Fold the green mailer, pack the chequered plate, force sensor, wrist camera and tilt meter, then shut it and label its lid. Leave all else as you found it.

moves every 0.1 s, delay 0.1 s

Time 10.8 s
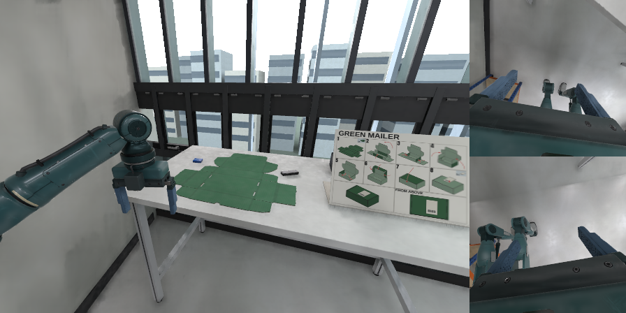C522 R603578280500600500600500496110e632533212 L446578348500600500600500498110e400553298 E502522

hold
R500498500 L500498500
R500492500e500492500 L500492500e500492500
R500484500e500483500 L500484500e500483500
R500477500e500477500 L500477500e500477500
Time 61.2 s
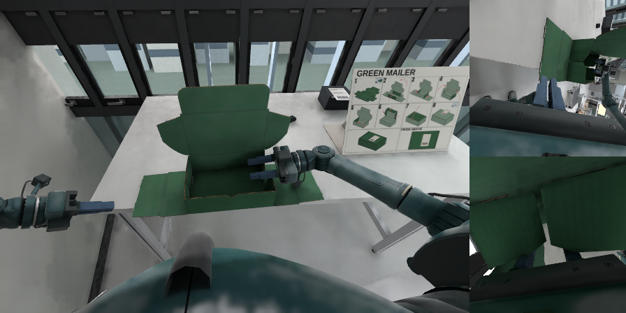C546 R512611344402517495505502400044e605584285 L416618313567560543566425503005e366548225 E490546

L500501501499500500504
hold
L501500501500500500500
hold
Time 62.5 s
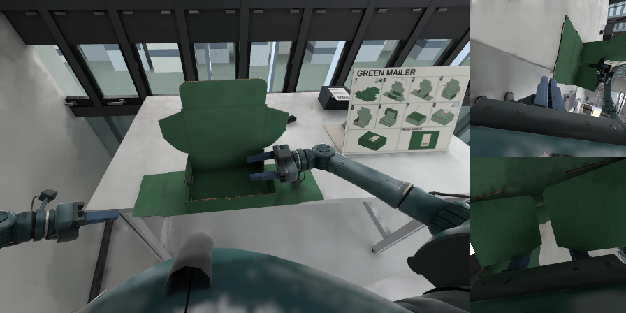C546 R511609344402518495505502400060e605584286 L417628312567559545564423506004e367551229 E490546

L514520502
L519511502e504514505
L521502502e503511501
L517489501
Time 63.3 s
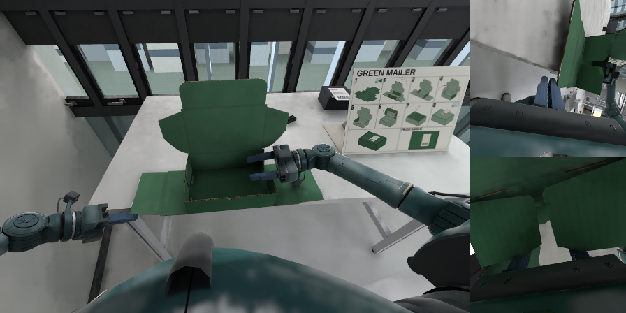C546 R512609344402518495506501400060e605584286 L428628313567560545564423506004e368554231 E490546

L501484523499502497509
L502486528499502495500
L503486526499502494519
L505485518500501493500
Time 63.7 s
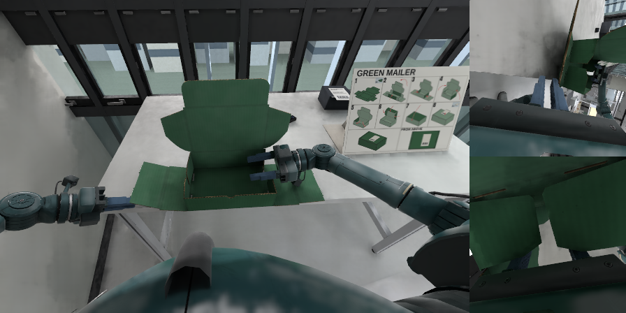C546 R512610344402518495505501400060e605584286 L428621321570558542561421506012e368555235 E490546

L506485511500501494520
L508487508499501496500
L510488507499502498520
L512488506498502501500e501494511
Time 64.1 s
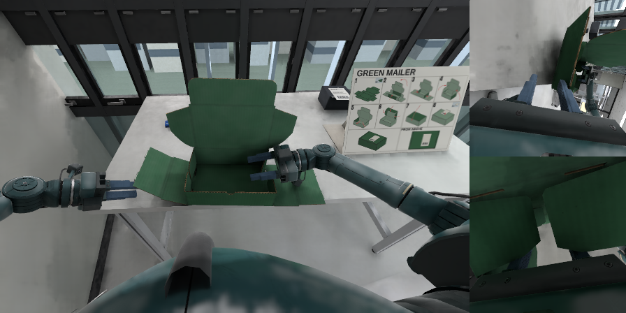C546 R512610344402518495505501400060e605583286 L431615326575552540555416505041e369557239 E490546

L515487506498503502518e501492513
L520486505497504504500
R500505498499499500487 L525486504496505505509
R500506498 L528487504495506505500
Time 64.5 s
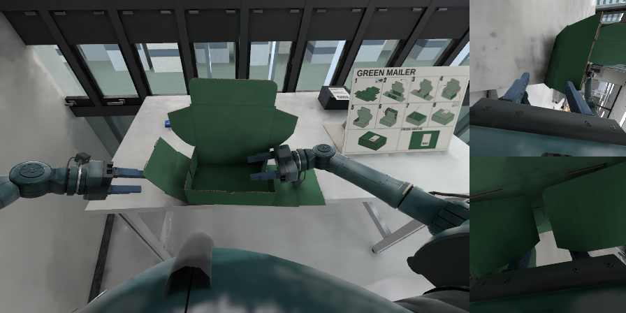C546 R512610344402518495505501400060e605584286 L437610329576555535557418505068e370554244 E490546

R500508499 L530490504495506504503
L531493504495505504500
R500506498499500501500 L532497505495505505500
R500505498 L532501504494505506500
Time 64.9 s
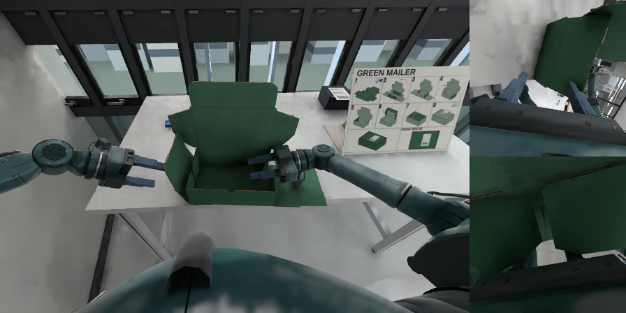C546 R512611344402518494506501400047e605584286 L450605331575562524563422506076e373552254 E490546

L532504504494505508496e517491534
L531507504495504512500
L528510505495503516494
L521514506497501522500
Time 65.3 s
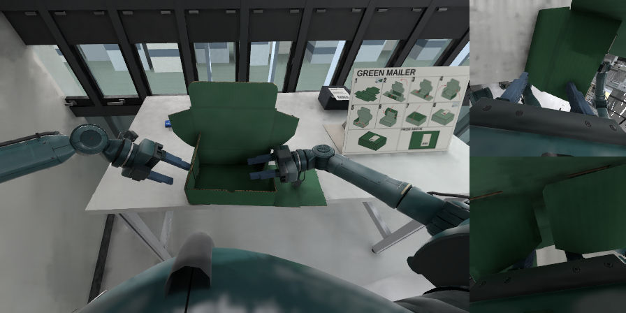C546 R512611344402518494506501400047e605584286 L463606332568572513572431507072e380548269 E490546

L514517506499499528493
L507517507501498531500
L500518509502497531494e542473534
L497521511503498529500
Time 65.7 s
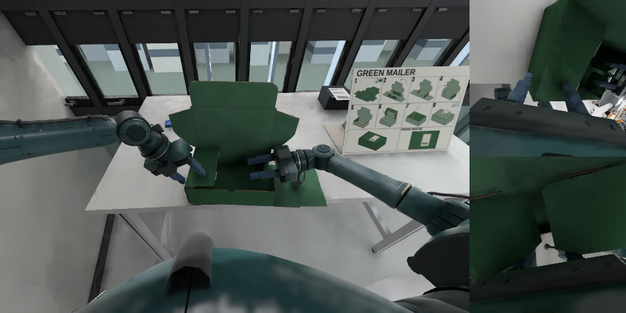C546 R512611344402518494506501400047e605584286 L470612334537592511592463508059e393539285 E490546

L496525512503498526497
L496529511502499517500
L496530509501499509487
L494520505501500504500
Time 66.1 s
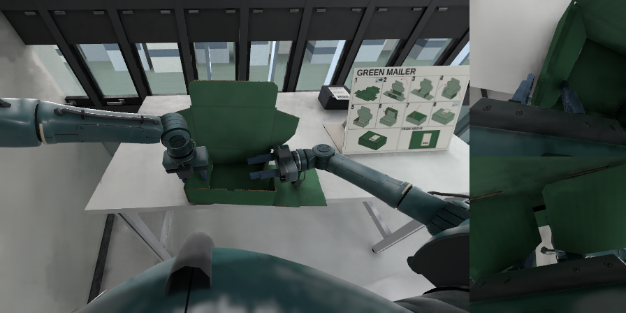C546 R512610344402518494506501400047e605584286 L468621339502599515600497509050e409535295 E490546

L493509501500500501483
L491502500
L489502500499499501490
L491502499499499502490
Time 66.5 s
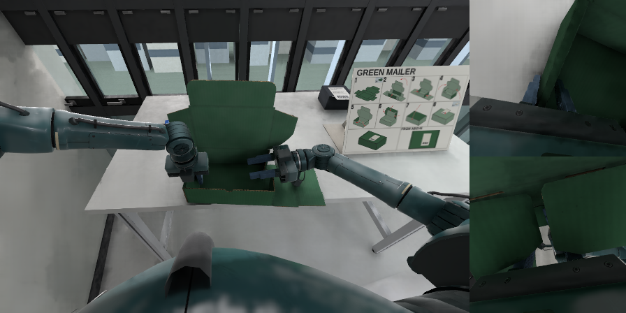C546 R512610344402518494506501400047e605584286 L467625340500599516600498509028e410537296 E490546

R501506500 L492502499499499502490
L493503499499499502490
L494503499499499502491
L495503499498498502493
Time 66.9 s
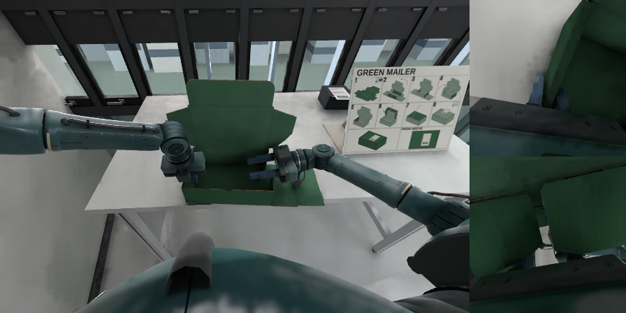C546 R512610344402518494506501400047e605584286 L465625340501599517600498508015e408537295 E490546

L497503499498498502494
L497503500499499502494
L497503500499499501494
hold
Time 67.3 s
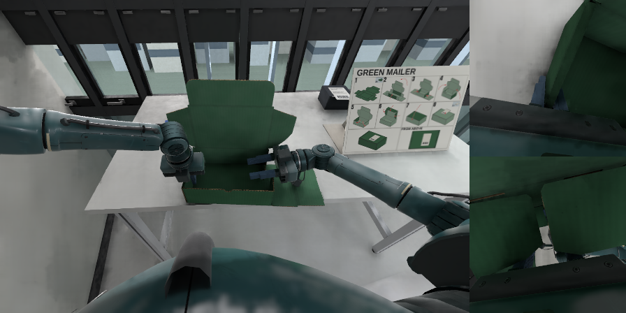C546 R512610344402518494506501400047e605584286 L464625340500599517600499508011e408537295 E490546

hold
hold
L498504501504497502508
L498504503510497502500
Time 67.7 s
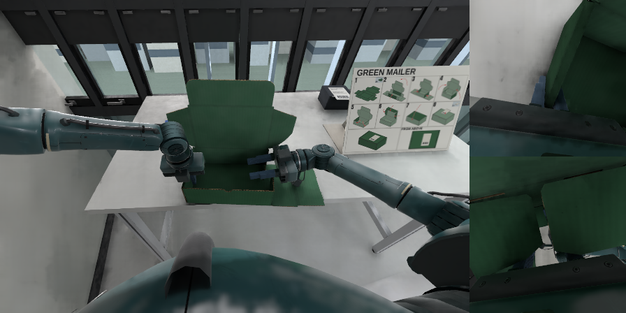C546 R512610344402518494506501400047e605584286 L464625340500599517600499507011e408537295 E490546

L499505505514497502500e500497500
L499506505514498503508e502497501
L499507505514498503500
L499507504513498503500
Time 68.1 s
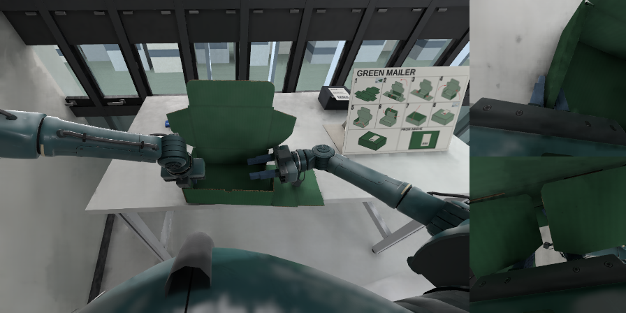C546 R512610344402518494506501400047e605584286 L464626342498594535600499508013e408536295 E490546

L500506502508498502508
L499506501504498502500
hold
hold
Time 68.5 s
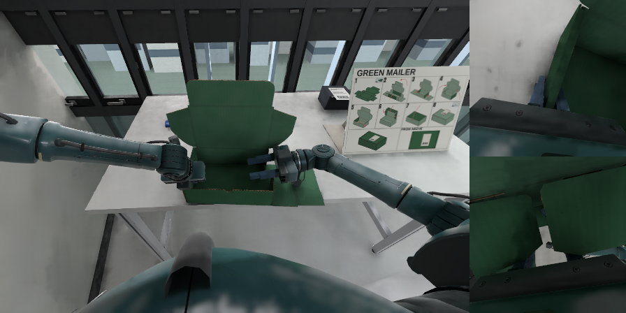C546 R512610344402518494506501400047e605584286 L464626343498591542600499509013e407536294 E490546

L500508500
L500510500
hold
hold
hold
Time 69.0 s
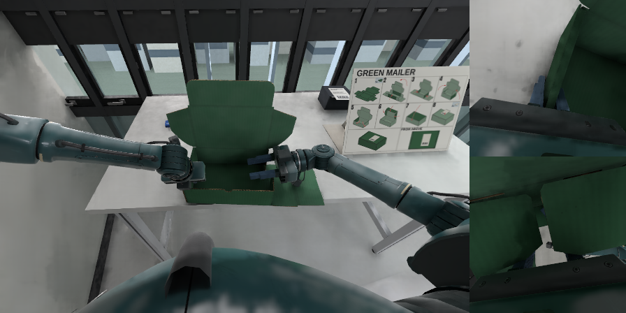C546 R512610344402518494506501400047e605584286 L464626343497590543600499509013e407537295 E490546

hold
L499509499501499502514
L498509499501499505510
L495509499501499508520
L494510499501499510500
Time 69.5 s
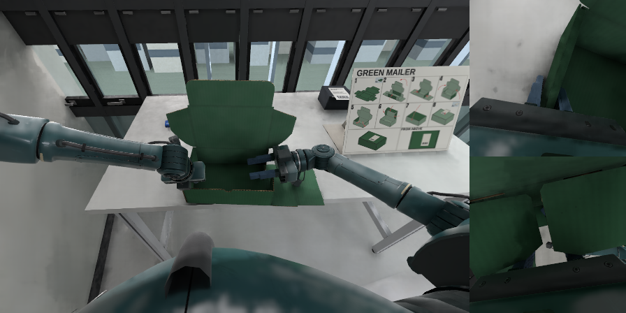C546 R512610344402518494506501400047e605584286 L464626343495590542600501509024e408536295 E490546

L493510499500499510500
L495510499500499507500
hold
hold
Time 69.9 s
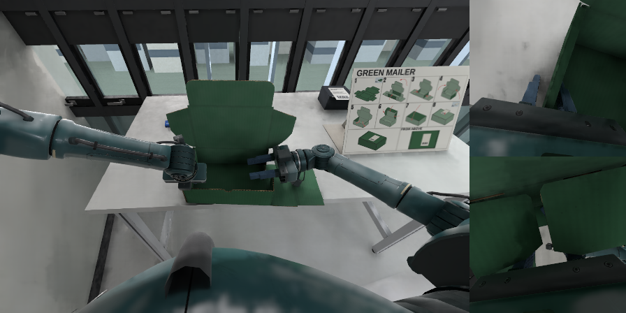C546 R512610344402518494506501400047e604584286 L462627343485590542599512509034e412536297 E490546

hold
hold
R499506500 L497510499 B500500499
R497506500499499500500 L494510498502499501500 B500500496
R493506500 L491510497502498501500 B500500491
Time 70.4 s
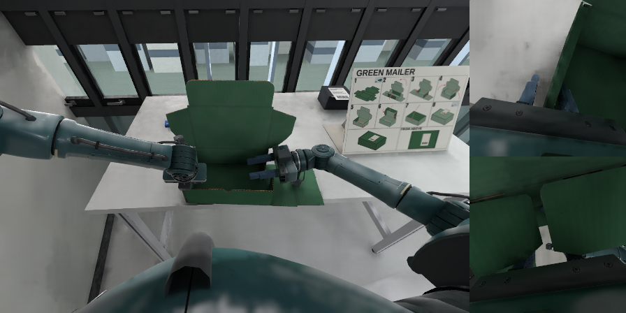C546 R511610344402518494506501400047e604584286 L461627342484590541599514509035e412536297 E490546

R489506501499498501500 L488510495501497500500 B500500487
R486505501499497501500e489502509 L485510494501496500500e492502496 B500500484
R484506501499496500500 L483510493501496500500e492502496 B500500481
R484506500499496500500 L482510493502496501500 B500500480
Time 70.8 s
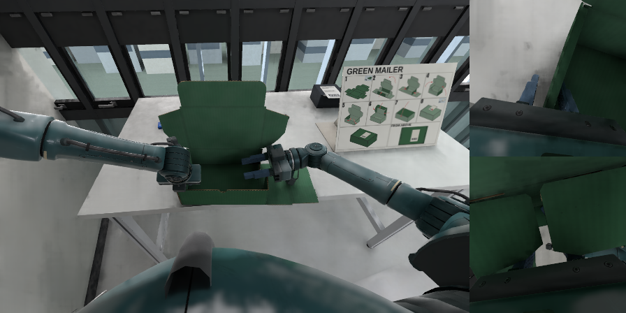C546 R506611345402518490510501401047e601585290 L457627341482590540598514514035e409535295 E490546

R484505500499496500500 L483510493502496501500 B500500480
R485505500498497500500 L484510493501496500500 B500500481
R486505500498497501500 L486510493501497500500 B500500483
R489505500499498501500 L489510495502497501500 B500500486
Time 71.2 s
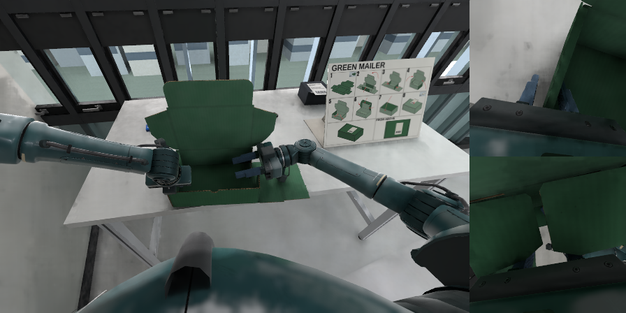C546 R500610345403518485516501401047e596585294 L450626338480590539597513519035e404534292 E490546

R493506500499498500500 L492510496 B500500490
R496506500 L496510498 B500500494
L499510499501499501500
hold
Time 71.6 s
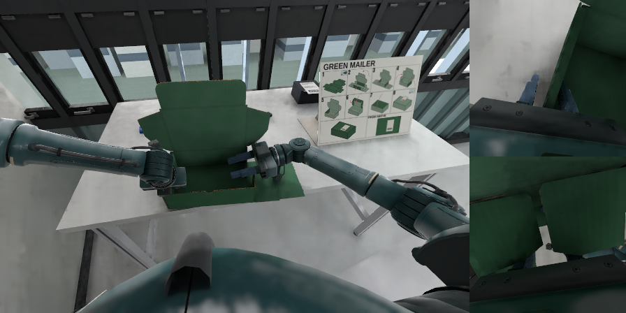C546 R497610345403518482518501402047e593586295 L447626337479590539597513521035e402534291 E490546

L500510500
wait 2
R505492502502501496495 L500495501500500500500
R512483503506503491486 L500490502
R525479505512507483500 L501489506500502499500
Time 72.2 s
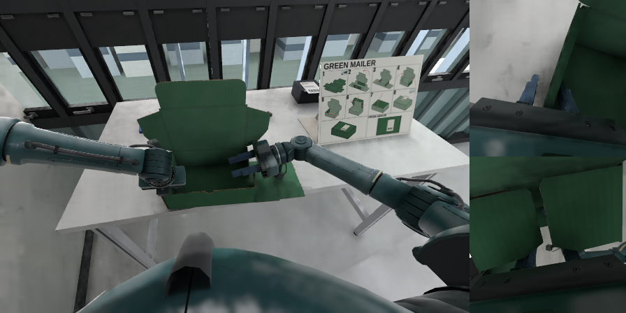C546 R498608344404523484517503402038e595584294 L447624336480590538597513521035e402533290 E490546

R537484505517509476493 L502492507498504497496
R545487504523503477500 L502494511498505496500
R550489503527495482496 L503496513497506495494
R552491501529488487500 L503497513496507495500
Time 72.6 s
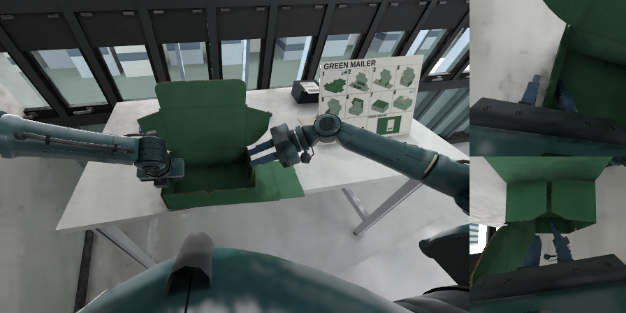C546 R515600346415553501515526405023e611568292 L448621340486592537598509515028e400531289 E490546

R552492500530483489495 L503497512495506494491e499497499
R550493499529481490500 L503499507492503494500
R550495499529481491494 L503501503491501494490
R548504499531481493500 L503502501494501495500
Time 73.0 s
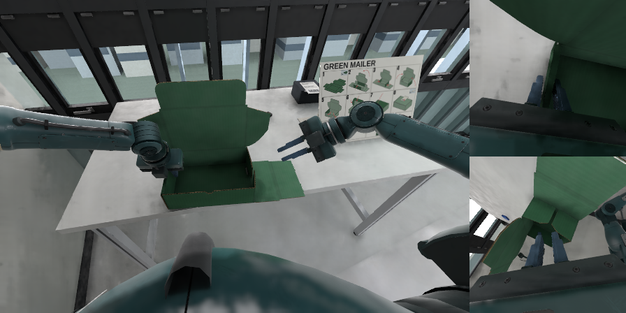C546 R537597346424564508542559431013e621559282 L449621344496596528600502508015e399530289 E490546

R546515499534482494497 L501501500497500498489
R541526500534484496500
R536532500532486498500 L500501499500500500500
R529532500528488499500
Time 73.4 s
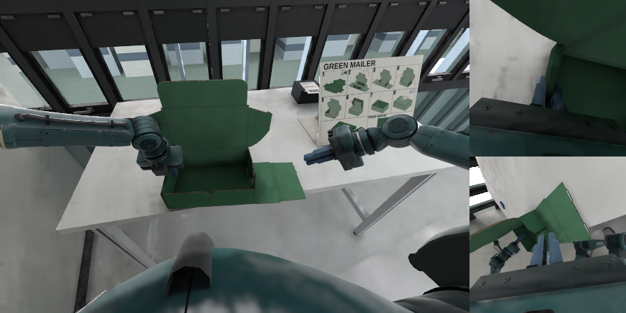C546 R555604346425563521559577477006e628551271 L449621344499597525600499508009e399531289 E490546

R523526500523490499500
R514515500514494499500 L500501500500500497500
R505505500505498499503 L499500500500500494500
R500500500501500499503 L499500500500500493500
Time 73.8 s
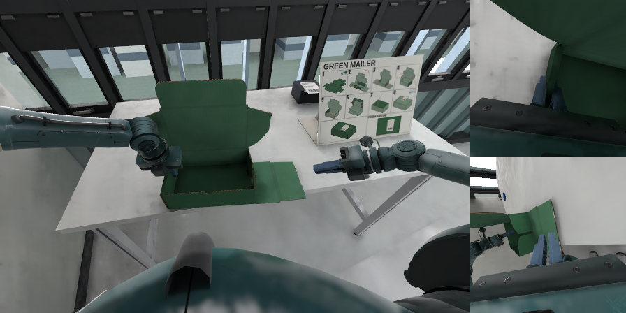C546 R564613346423557529561579506007e630550267 L449621344501597525600497507009e398531288 E490546

L499500500500500493500
L499500500500500493500
L499499500500500493500
hold
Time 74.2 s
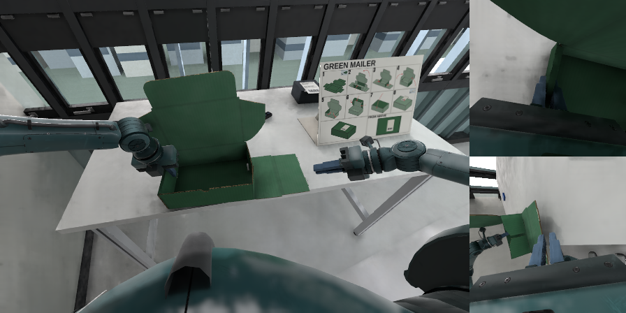C546 R564613346424558529562578506009e630550267 L449621344511596525599487507009e394533285 E490546

R500500500500500500503
R500500500500500500503
R500500500500500500497
hold
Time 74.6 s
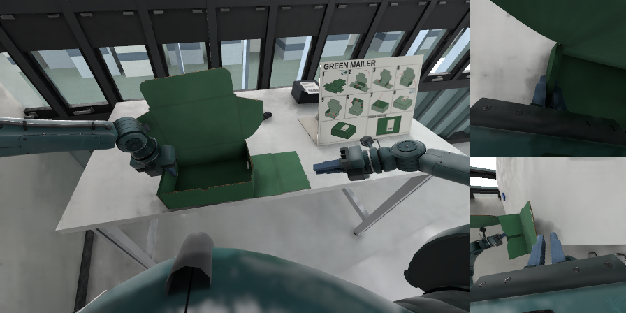C546 R564613346424558529562578506007e630550267 L449621344513596525599485507009e393534284 E490546

hold
hold
R494510493499501500500
R487518487499502500500
R481517488
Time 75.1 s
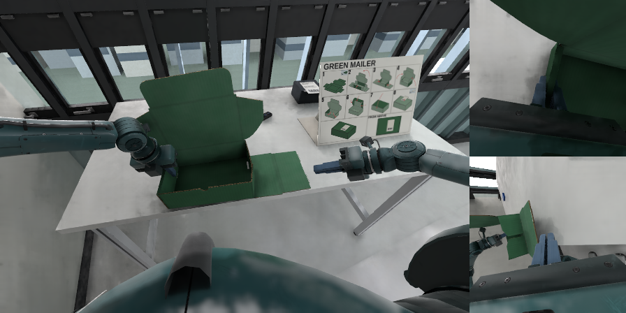C546 R563614345424558529562578505002e630550266 L449621344513596525599485507009e393534284 E490546

R479510493500501500508
R479504498500501503500
R482499501500502506519
R486494502500502508500 L500500500500500502500
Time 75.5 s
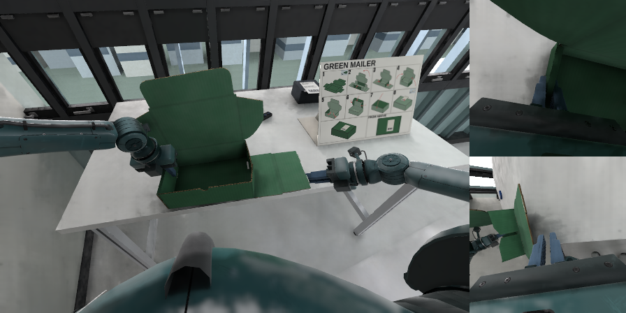C546 R554619342424557530561579503010e629554267 L449621344513596525599485507009e393534284 E490546

R488490503500501508520 L503500500500500504500
R489489502500500505500 L505500500500500505500
R488487502499499502521 L505500500499500504500
R484484501498497499500 L505501499499501504500
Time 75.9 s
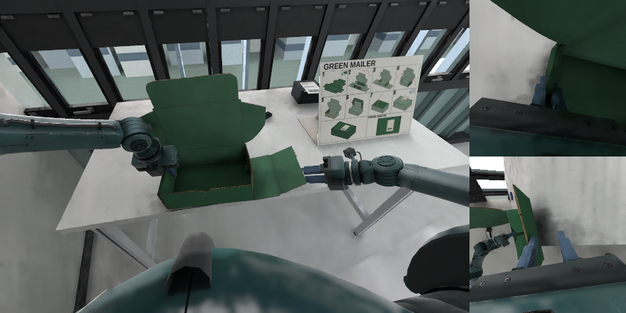C546 R550616343419549532553585502039e628556267 L448621344505597526599493508009e395533286 E490546

R480483499497495497519 L505501499499501504500e512495508
R478482499497493495500e496498514 L502501499499501503500e507495505
R475482499496493493510
R472485500496493493500
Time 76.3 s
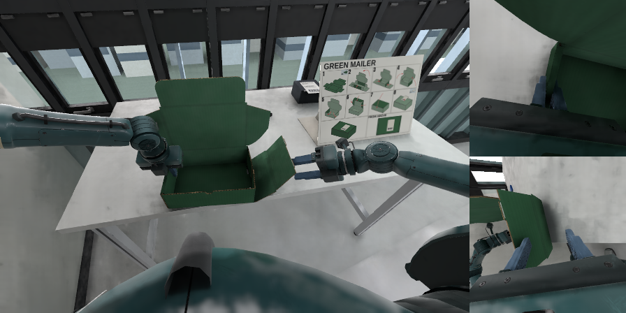C546 R542609343419553524555583503066e627556271 L449621344499597525600499508009e399531289 E490546

R470489499495494494503
R469492500495494495500
R468495500496495495500
R467499500496495494500
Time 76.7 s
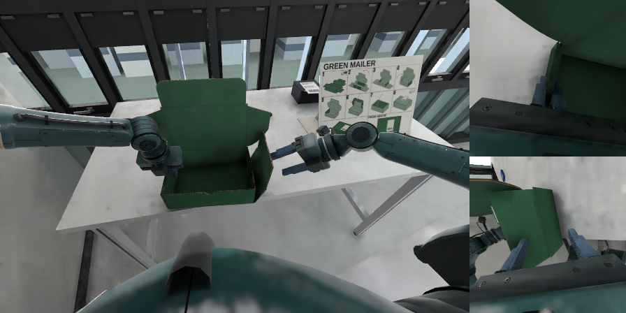C546 R529604342422562513562578503076e622559281 L449621344499597525600499508009e399531289 E490546

R468503499496495492497
R469506500496496488500 L501501500
R471509500497497484494
R477513502500498478500
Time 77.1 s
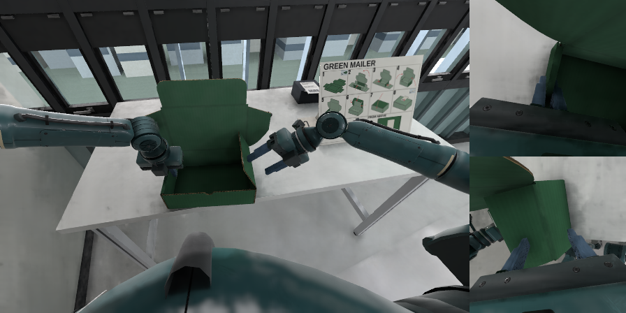C546 R516605342430571503571570503073e612564293 L449621344499597525600499507009e399531289 E490546

R485517504503500472493
R492517506505502469500
R498517509507502469493e460490530
R501520511507502471500e461492525
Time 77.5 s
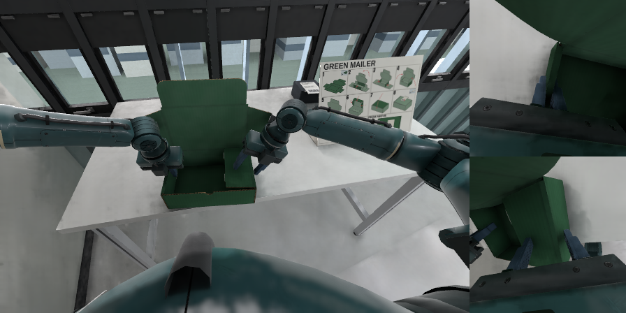C546 R509611343461592505592539505060e597563307 L449621344499597525600500508009e399531289 E490546

R502524512507502475497e463497519
R502529511505501483500
R502529509503500491487
R505520505
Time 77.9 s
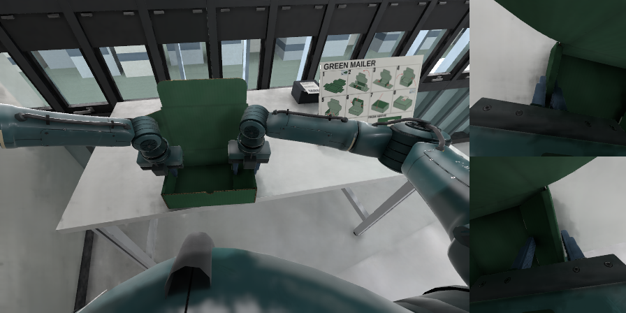C546 R509620348496599514600504505050e582562315 L449621344498597525600500508009e400531289 E490546

R506508502500500499482
R507503500500500500500
R507501500500500500490
R507501500500500499490
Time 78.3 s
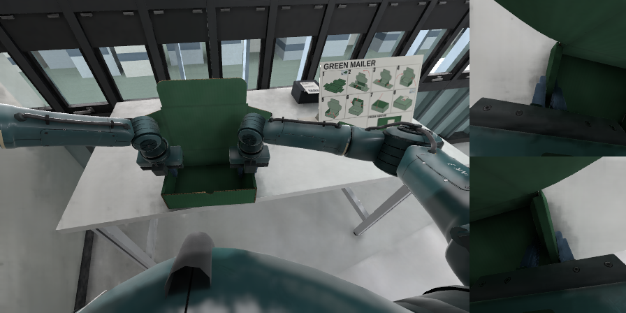C546 R511624349498599515600501505028e581563315 L449621344499597525600500508009e399531289 E490546

R506501501500500499490
R505502501500500499490
R505502500499501498490
R504502500499501498492
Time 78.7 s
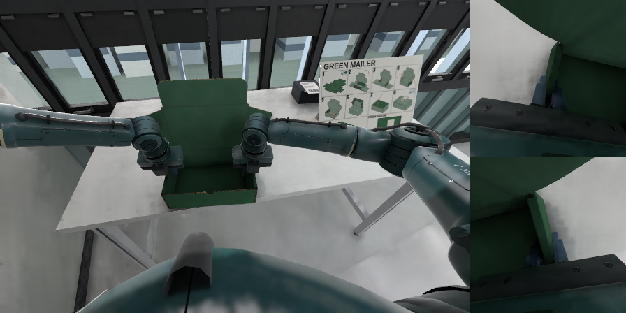C546 R513624349497599516600502506017e584563314 L450621344499597525600500508009e400531289 E490546

R501502500500500498494
R501502500500500499495
R500502500500501500495
hold
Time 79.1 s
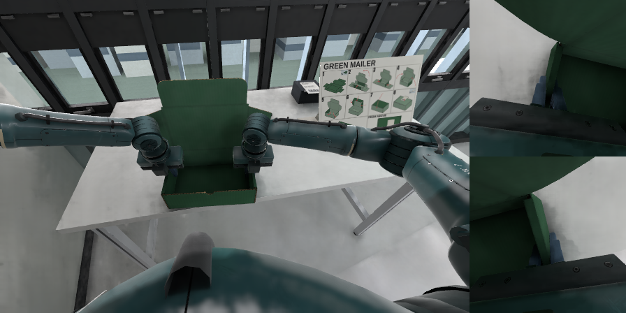C546 R513624349499599516600500506009e583563314 L449621344499597525600500507009e400531289 E490546

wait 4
R500502502505501501508
R500503504510501501500
R499504504514501501500
R500505504514501501500
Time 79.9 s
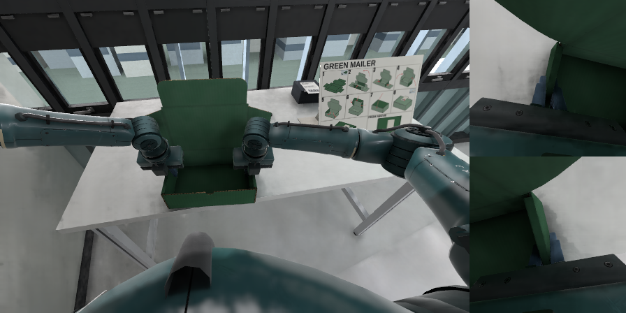C546 R513624350498597525600500506010e584563314 L449621344499597525600500507009e399531289 E490546

R500506503514500501500
R500507502513500501500
R500507500508501501500
hold
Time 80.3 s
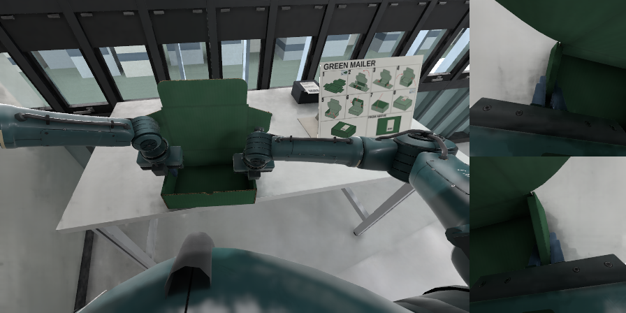C546 R513625352497591542600501506010e587565312 L449621344499597525600500507009e399531289 E490546

hold
R500509498
R500511498
hold
hold
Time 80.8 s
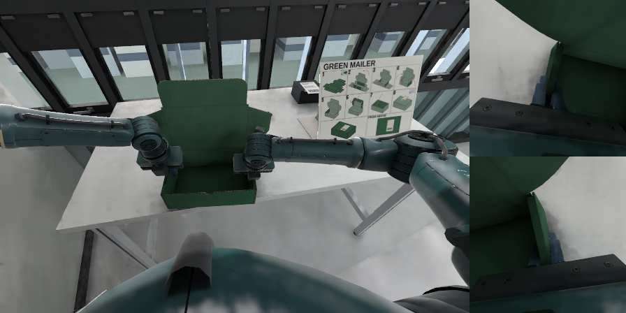C546 R513625352497591542600501505010e587565312 L449621344499597525600500507009e399531289 E490546

hold
hold
hold
R500510498501500500514
R501510498
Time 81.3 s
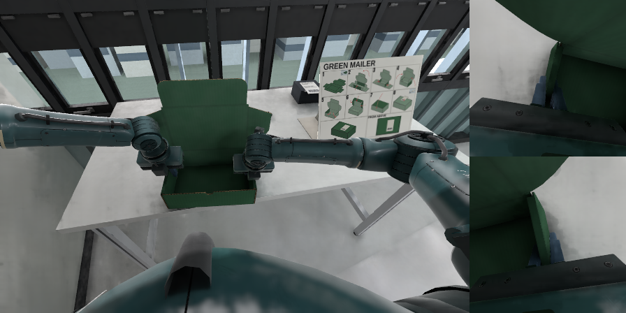C546 R513625352497591542600501505010e587565312 L449621344499597525600500507009e399531289 E490546

R503510498502500497500e497500501
R506510499502500493514
R507510499502500490500
R508510499503500490500
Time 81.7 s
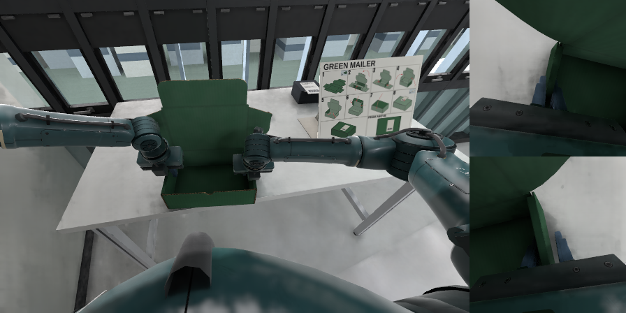C546 R514625352501591542600497505032e585564313 L449621344499597525600500507009e400531289 E490546

R506510499503500493500
hold
hold
hold
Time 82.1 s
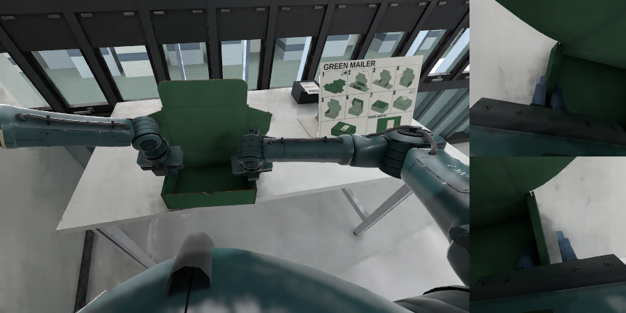C546 R516625352509590543599487505035e583564314 L449621344499597525600500507009e400531289 E490546

R500506498499500502496
R498501497496500504491
R497495497496500506500
R496491498495500506493
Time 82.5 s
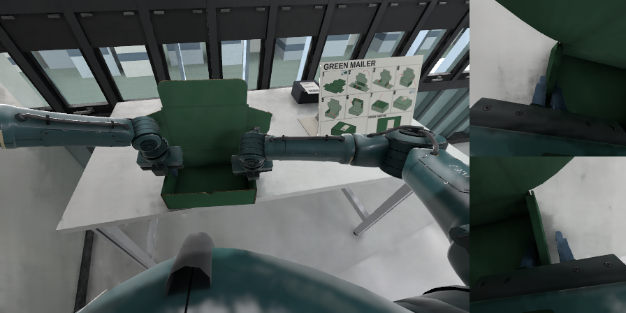C546 R515625351507592538599490505026e583564314 L449621344499597525600500507009e399531289 E490546

R495493497492500506500
R496496497490501505500
R498499498493501503500
R499500499497500502500
